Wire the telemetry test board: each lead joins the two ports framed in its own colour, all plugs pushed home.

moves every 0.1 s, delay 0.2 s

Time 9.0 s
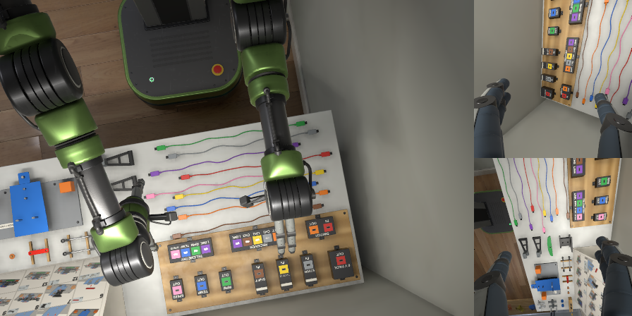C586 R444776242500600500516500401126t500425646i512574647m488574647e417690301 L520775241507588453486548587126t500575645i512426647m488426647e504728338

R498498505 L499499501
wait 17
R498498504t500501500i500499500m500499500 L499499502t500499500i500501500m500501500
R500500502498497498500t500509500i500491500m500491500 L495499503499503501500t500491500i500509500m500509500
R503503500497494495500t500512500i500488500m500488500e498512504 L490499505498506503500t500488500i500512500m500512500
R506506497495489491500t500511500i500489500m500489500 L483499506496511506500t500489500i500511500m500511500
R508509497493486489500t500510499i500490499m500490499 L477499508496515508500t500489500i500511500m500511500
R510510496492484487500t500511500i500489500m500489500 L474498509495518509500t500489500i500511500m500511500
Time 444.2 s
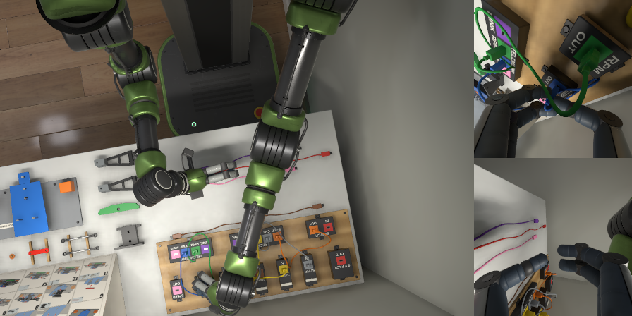C586 R495819270594525524523403512014t500484629i512515630m488515631e428818338 L471838191443582507548540422000t500506627i512490632m488501625e516778284

Lt500479482i500525483m500511494
L499512504
hold
hold
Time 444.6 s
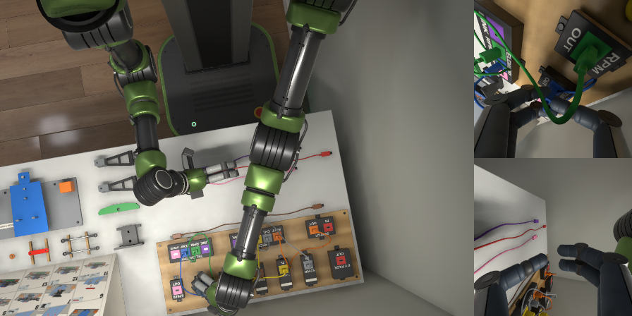C586 R495819270594525524523403512014t500484629i512515630m488515631e428818337 L470839190444582508546540421000t500504625i512488632m488500624e516775282

hold
R502499490 L500511505
R504499477 L501510505
R507499459 L502510505
R509500448 L504510505t500480483i500525483
R509499449 L504508505501499500500t500486489i500519488m500505498
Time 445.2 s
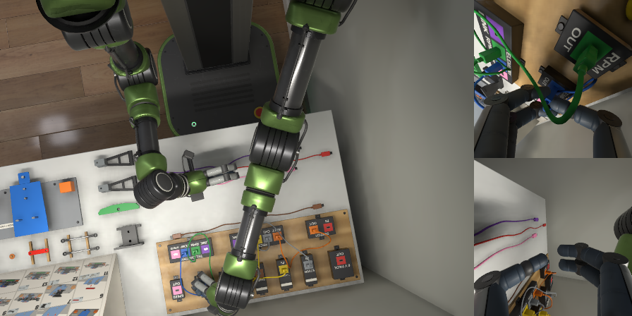C586 R495819267594525524523403512014t500484629i512515630m488515631e429818335 L470839190444582508546540421000t500505625i512489632m488500624e516775282

R508499458 L503506504501498500500t500499499i500507495m500494503
R505499475 L503505504t500509504i500499498m500487506
L503505504500498500500t500512505i500497499m500485507
L502504504t500513505i500498499m500483507
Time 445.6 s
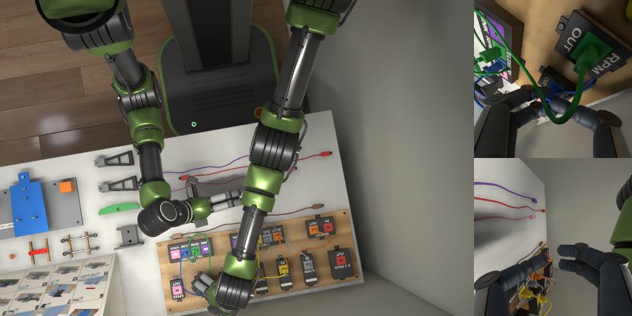C586 R498819251594525525523403511014t500484629i512515630m488515631e432816319 L470839190444582508547540421000t500504625i512488632m488500624e516776283

L502503505t500507503m500482508
L501501506t500501500i500502498m500483507
L502498506i500503498m500485507
L503492507500500500500i500502499m500495502
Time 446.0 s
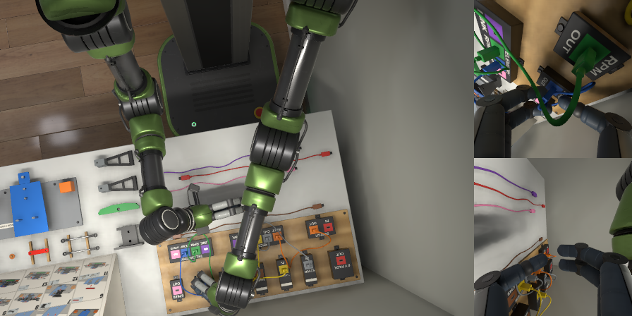C586 R499819248594525525523403511014t500484629i512515630m488515631e433815316 L471839190443582507549540422011t500516630i512483632m488493626e516777283

L504485508i500501500m500505499
L507474510m500508497
L510465512t500505500i500494501m500501498
L518463518500501498500t500514500i500486500m500490498
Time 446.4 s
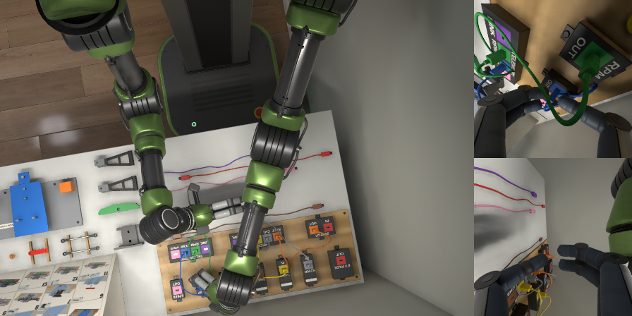C586 R499819248594525524523403511014t500484629i512515630m488515631e433815317 L471838192444582507549540422016t500516629i512486630m488479633e517780286

L527465524500503496500t500522506i500478506m500480505
L538475532499504494500t500526516i500478515m500478515
L546483538499506492500t500527515i500476514m500476514
L552489543498506490500t500520510
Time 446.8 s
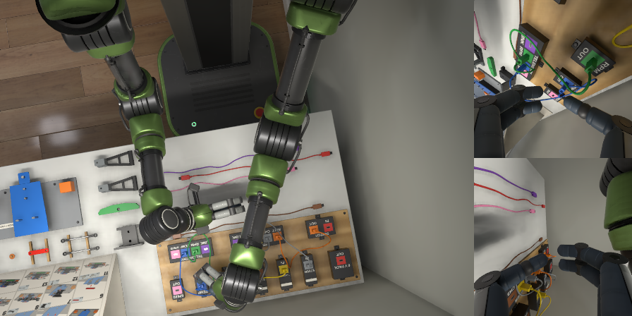C586 R499819248594525524523403511014t500484629i512515630m488515631e433815317 L476826197445583507549539422035t500527631i512475631m488475632e519786290

L554491544498507489500t500515504i500488504m500488504
L554491545498507489500t500509501m500493501
L553491544499507489500t500502500i500496501
L553492544499507489500t500497499
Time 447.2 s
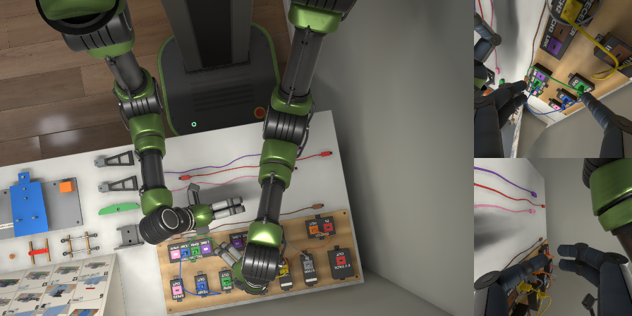C586 R499819248594525524523403511014t500484629i512515630m488515631e433815317 L493821210455589508547532418086t500554646i512451646m488451646e525797300

L553492544499507489500
L553494544498507489500
L552497543498507489500t500499500
L552504542498507489500
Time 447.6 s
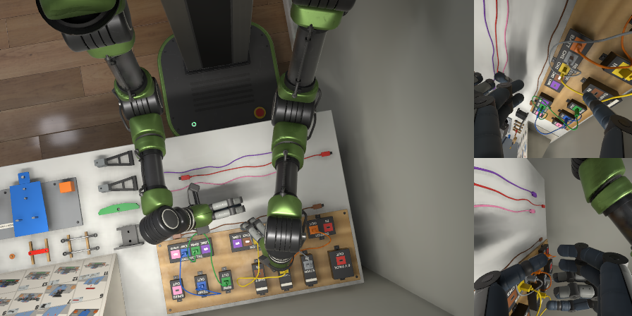C586 R499819248594525524523403511014t500484629i512515630m488515631e433815317 L511819225467594509545524414091t500555646i512448647m488447646e531804310

L550510541499506489500
L549515541499506489500
L547518540499506489500
L543524536498506489500
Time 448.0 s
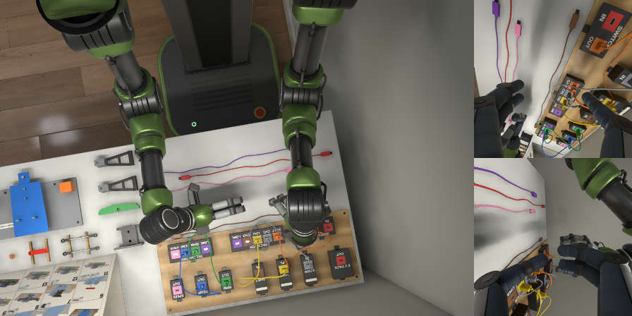C586 R499819248594525524523403511014t500484629i512515630m488515631e433815316 L528819240479597509540517410090t500554646i512448647m488447646e535811322

L536530531498506490500
L526529523499505492500
L516522515499503494500
L508513507
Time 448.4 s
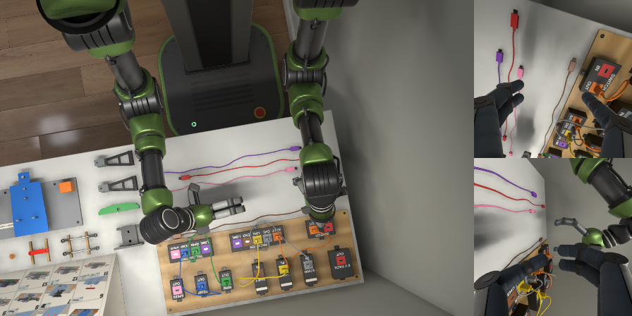C586 R499819248594525524523403511014t500484629i512515630m488515631e433815316 L543827252492599508536510407090t500554646i512448647m488447646e538815337

hold
hold
hold
hold
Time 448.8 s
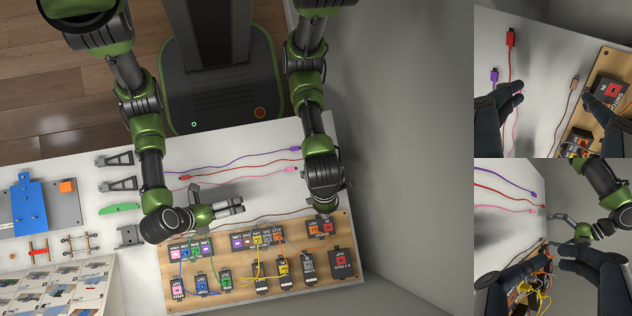C586 R499819248594525524523403511014t500484629i512515630m488515631e433815316 L548833256497600507534508406090t500554646i512448647m488447646e538817344

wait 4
L499507503
L499514506500501500500
L499520508
L499521508
L499517506
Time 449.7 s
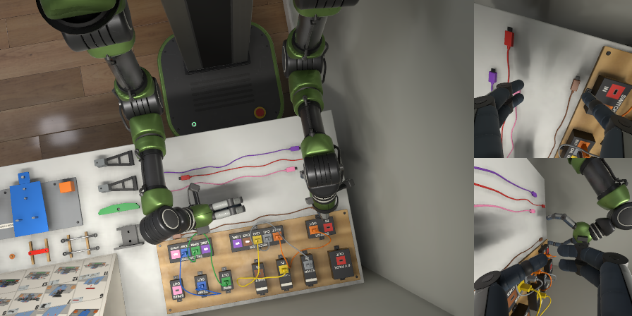C586 R499819248594525524523403511014t500484629i512515630m488515631e433815316 L548835256498600507533508406090t500554646i512448647m488447646e538817345

L499511503
hold
L500502501
L500501501
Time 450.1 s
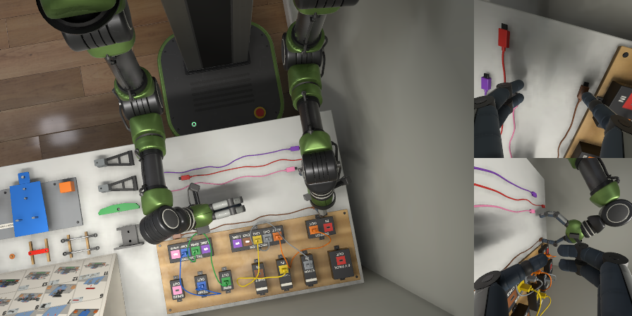C586 R499819248594525524523403511014t500484629i512515630m488515631e433815316 L547841258498600508533508406090t500554646i512448647m488447646e537817350

hold
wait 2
L500501502
L499501505
L499501507
